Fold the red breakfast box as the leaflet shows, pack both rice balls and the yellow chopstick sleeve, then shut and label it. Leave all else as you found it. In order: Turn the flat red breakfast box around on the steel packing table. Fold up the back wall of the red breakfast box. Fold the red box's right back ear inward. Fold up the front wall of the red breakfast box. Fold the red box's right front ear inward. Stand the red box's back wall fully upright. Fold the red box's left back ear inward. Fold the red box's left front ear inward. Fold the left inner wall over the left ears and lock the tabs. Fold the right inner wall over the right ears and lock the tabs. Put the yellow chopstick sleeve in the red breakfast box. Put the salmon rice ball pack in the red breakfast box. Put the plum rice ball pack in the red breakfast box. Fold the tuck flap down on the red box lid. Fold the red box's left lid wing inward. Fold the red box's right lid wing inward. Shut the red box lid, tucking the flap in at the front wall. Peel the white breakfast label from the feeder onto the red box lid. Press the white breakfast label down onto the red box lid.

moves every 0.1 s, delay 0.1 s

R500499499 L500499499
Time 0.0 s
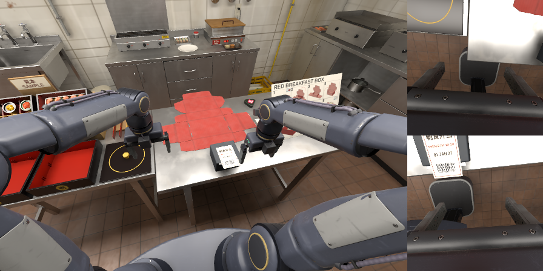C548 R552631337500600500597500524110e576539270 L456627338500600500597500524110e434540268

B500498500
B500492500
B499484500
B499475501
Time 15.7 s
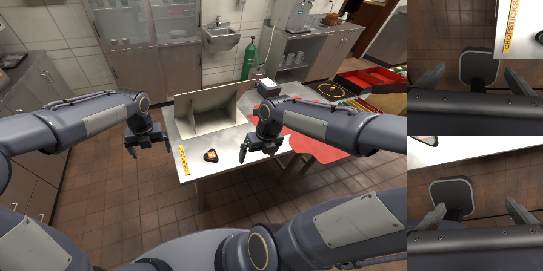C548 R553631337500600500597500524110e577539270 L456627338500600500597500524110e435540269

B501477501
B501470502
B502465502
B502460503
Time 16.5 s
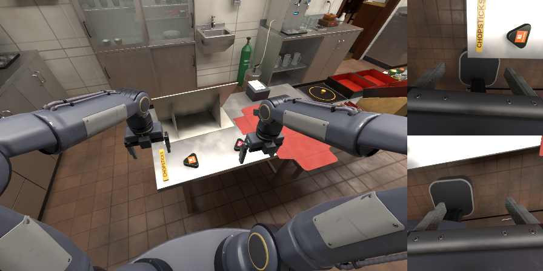C548 R553631337500600500597500524110e577539270 L456627338500600500597500524110e435540269

B503438504
B503434505
B504430505
B504429505
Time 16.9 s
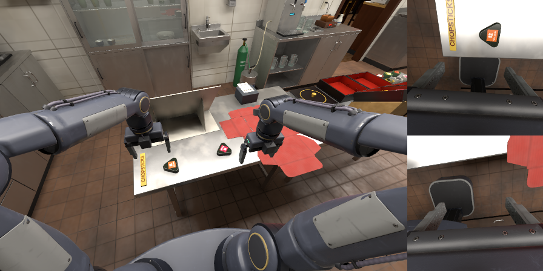C548 R552631337500600500597500524110e576539270 L456627338500600500597500524110e434540269

B504426505
B504425506
B504423506
B504422506
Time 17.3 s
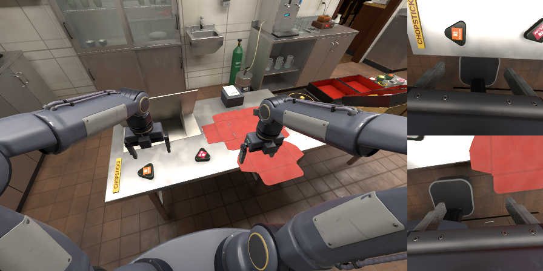C548 R552631337500600500597500524110e576539270 L456627338500600500597500524110e434540268

B504420505
B504420505
B504421506
B504424506
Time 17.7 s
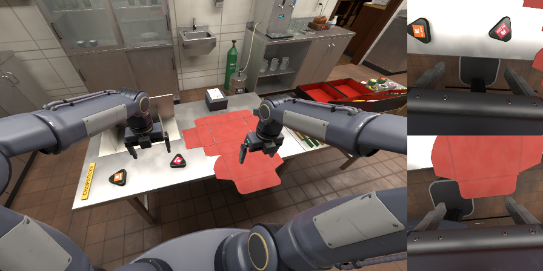C548 R552631337500600500597500524110e575539270 L456627338500600500597500524110e434540268

B504426505
B504425505
B504427505
B503432505
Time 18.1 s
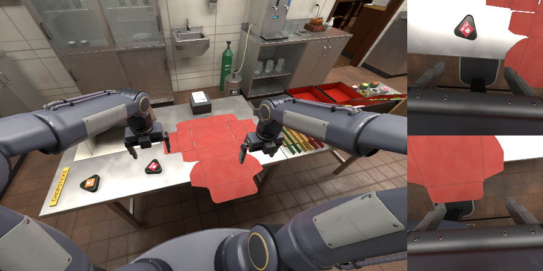C548 R552631337500600500597500524110e575539270 L456627338500600500597500524110e433540268

B503433505
B503438505
B503442504
B503447504
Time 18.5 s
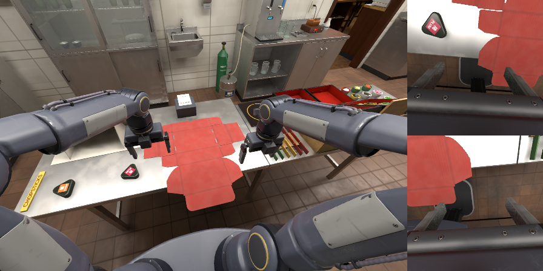C548 R552631337500600500597500524110e575539270 L456627338500600500597500524110e433540268

B503450504
B502456503
B501462502
B501467502
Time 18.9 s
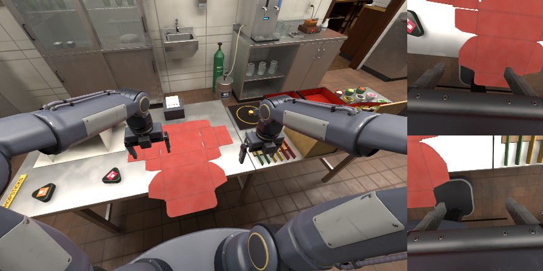C548 R552631337500600500597500524110e575539270 L456627338500600500597500524110e433540268

B502473502
B502477502
B501484501
B500489501
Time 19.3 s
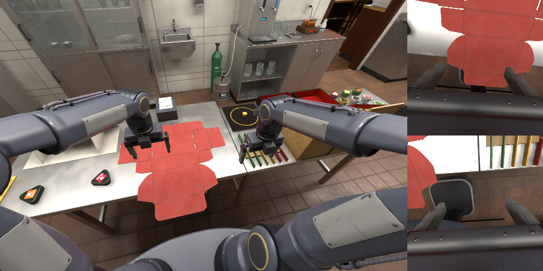C548 R552631337500600499597500524110e575539269 L456627338500600500597500524110e433540268

hold
hold
hold
hold
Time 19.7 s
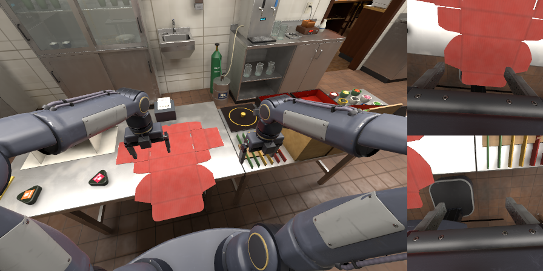C548 R552631337500600500597500524110e576539270 L456627338500600500597500524110e434540268

hold
hold
R500503499e500504500 L500503499e500504500
R499509499e500510500 L499509499e500510500
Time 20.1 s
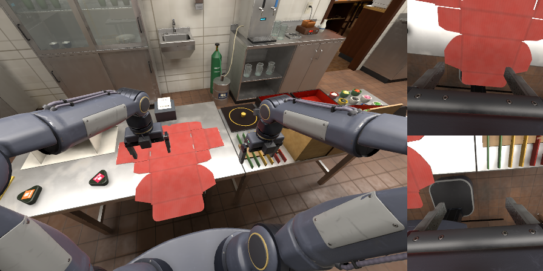C548 R552631337500600500597500524110e576539270 L456627338500600500597500524110e434540268

R499517499e500518500 L499517499e500518500
R500523499e500522501 L500523499e500522501
R500528499e500523503 L500528499e500524502
R500526499e500522502 L500527499e500523502
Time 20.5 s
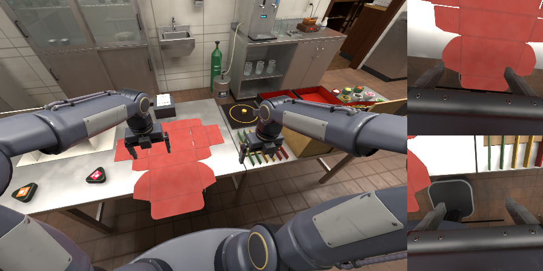C548 R552632337500600500597500524110e576539271 L456628338500600500597500524110e434541269

R500524499e500523501 L499524498e500523501
R500520499e500522499 L500520499e500522499
R500522498e500523500 L500521499e500523500
R499521499e500522500 L500521499e500523500
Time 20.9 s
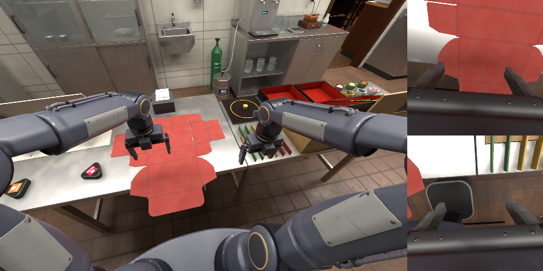C548 R552633337500600500597500524110e576539271 L456629338500600500597500524110e434541269

R500521499e500522500 L499522499e500522500
R500520499e500522500 L499521499e500522500
R500521499e500522500 L500521499e500522500
R499521499e500523500 L500520499e500523500
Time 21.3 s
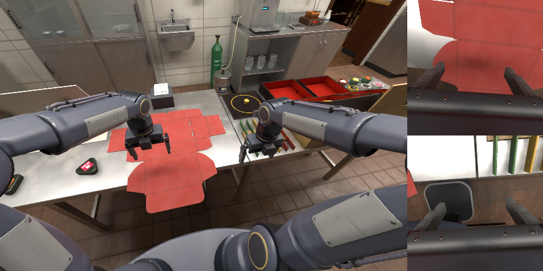C548 R552633337500600500597500524110e576539271 L456629338500600500597500524110e434541269

R499517499e500523498 L500516499e500522498
R500509499e500516497 L500509499e500516498
hold
hold
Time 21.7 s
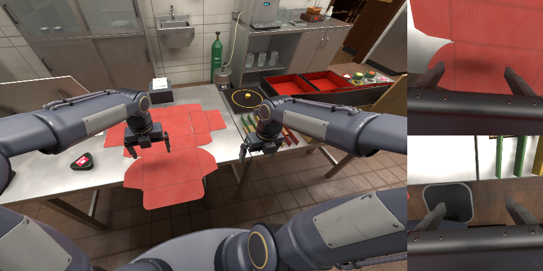C548 R552631337500600500597500524110e576539270 L456626338500600500597500524110e434540268

hold
hold
hold
R483493514502512497460 L485498500500486500460
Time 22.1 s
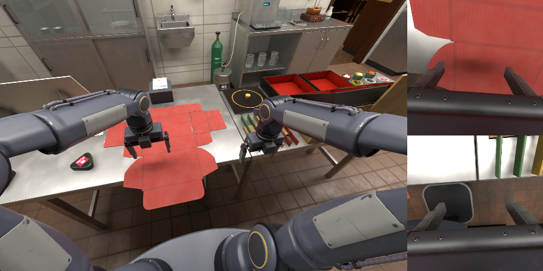C548 R552631337500600500597500524110e576539270 L456627338500600500597500524110e434540268

R466486530504524494460 L470496500500471500460
R457483539505530492460 L460495501500464500460
R457484538506530492500 L461495501500464500500
R457486538507530493465e474506547 L462496501500464500460
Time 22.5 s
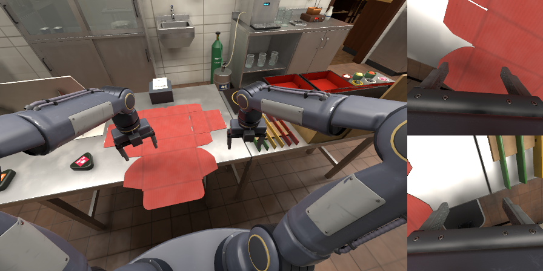C548 R537625351511599504599490487084e572541287 L442625339500600500577500564082e432540266

R457488538508531493500 L462497501500465500460
R457492538508531494500 L462499501500465500460
R457496539509531494500 L462501501500464501460
R458500539511530494500 L462503501500464501467
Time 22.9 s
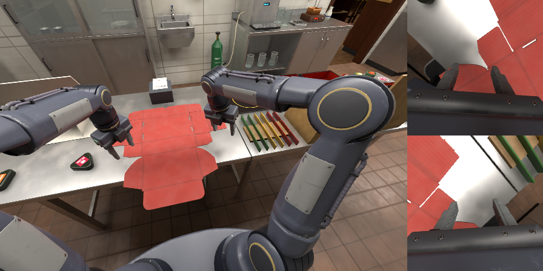C548 R519622367523597507582485445064e556545305 L427625339500600499535500594044e430540266

R457503538512530494500 L462504501500464501500
R456505539512530494500 L461505501501464500500
R458507538512529494500 L463506501501465500500
R461507536512527494500 L466506501500467500500
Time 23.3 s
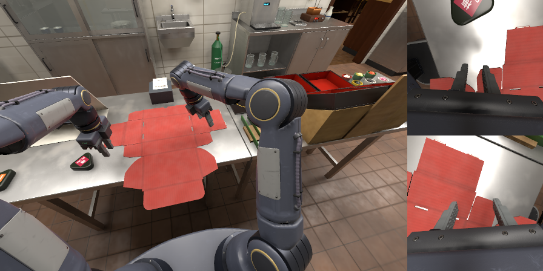C548 R502624382535593510551490415064e533556319 L411627340500600500486500599026e429542268

R464507533512525495500 L468506500500469501500
R472512525509520496500 L477504500500478501500
R483521515506513498500 L489501499500489500500
R492521508503506499500
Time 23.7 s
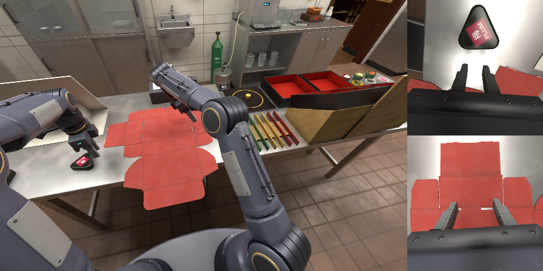C548 R490629392544589509524499403064e514573326 L401629340500600500454500589026e428543271

R499510503502502500500
hold
hold
hold
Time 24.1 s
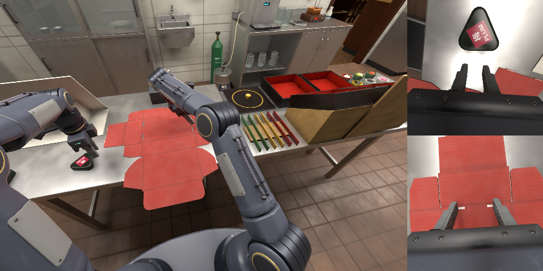C548 R489632394544589510522500402064e513575327 L401629340500600500455500589026e428543271

R501500499
hold
L502499499
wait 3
R502507499 L501508498
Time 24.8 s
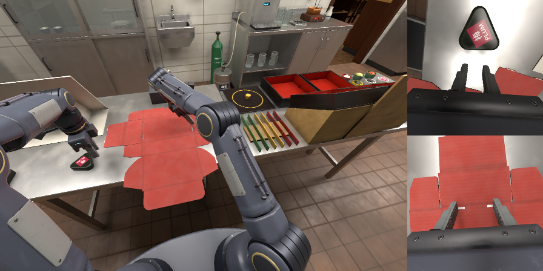C548 R489632394544589510522500402064e513575327 L402629340500600500455500589026e428543271

R503515499 L502517497
R503517500 L501520497
R502513500 L499516498500501500500
R501510499 L497513497
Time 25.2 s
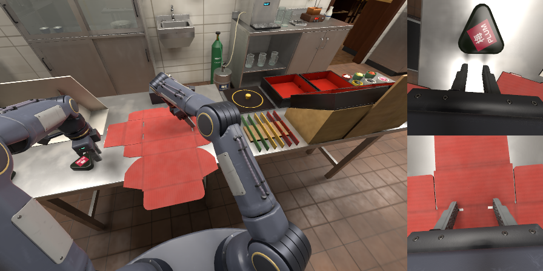C548 R489638394544589510522500402064e513575328 L402636339500600500455500589026e428544273

R501508499 L496511497
L498506498
hold
R501506499
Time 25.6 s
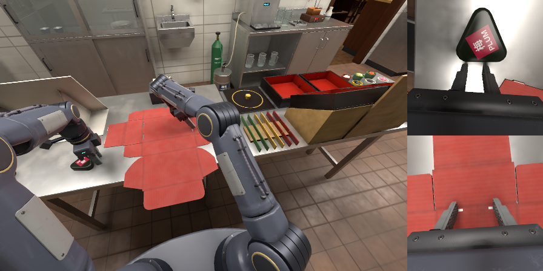C548 R489639394545589510522500402064e513576328 L400639339500600500455500590026e427545274

hold
R501506499500500500479 L499499499
L493499497
L486498494
L477498490
L470498487
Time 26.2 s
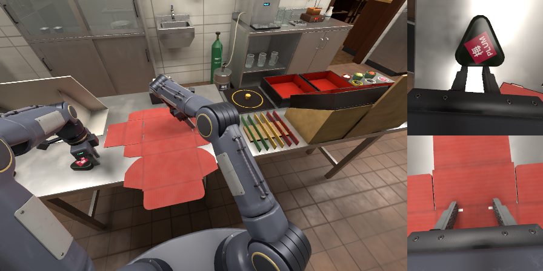C548 R489639394545589510522500402057e513576328 L396639337500600500456500590026e425545274

L465499485
L464499485
L463499485
L464499485
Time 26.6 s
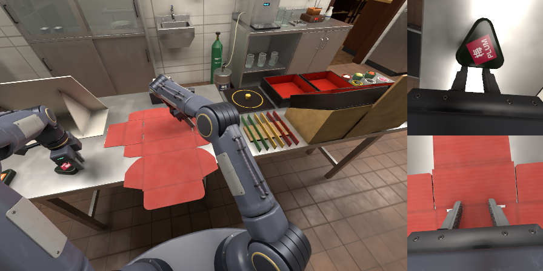C548 R489639394545589510522500402048e513576328 L382639332501600500455500590026e420547273

L464500485
L466500486
L473499489
L481498491
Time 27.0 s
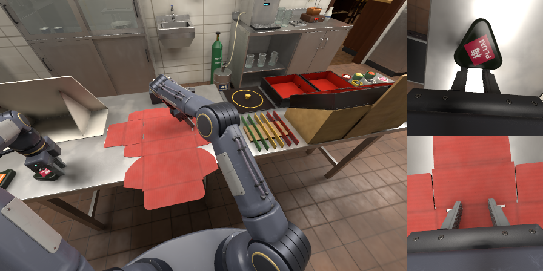C548 R489639394545589510522500402048e513576328 L368639326501600500455500590026e415549273

L491499495
hold
hold
L501499500
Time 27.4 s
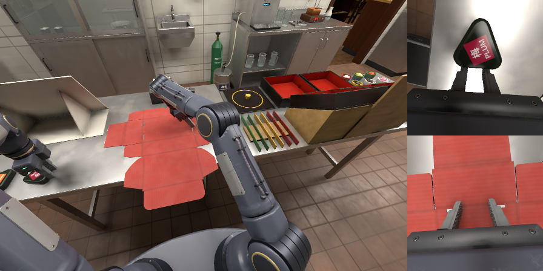C548 R489639394545589510522500402048e513576328 L364639324500600500455500590026e414549273

R502506500500498501500 L502498500500500501540
R505504501499491501500 L505492502500500501540
R507502501499483500500 L510485503500500500540
R504501499500476500500e518479494 L512476504500499498540
R496501497500474500500 L512472503500497496540
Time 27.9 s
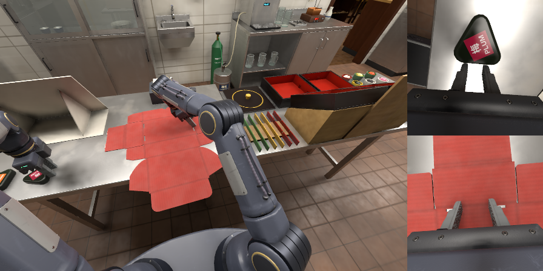C548 R491639394543589517536500407048e517570326 L366635325500600500455500589039e416548271

R485501494500473500500 L515474506500494491526
R476501492500474500500 L519481507500491486500
R468501490500474501500 L520488509499490483500
R464501488499474501500 L521489509499489482500
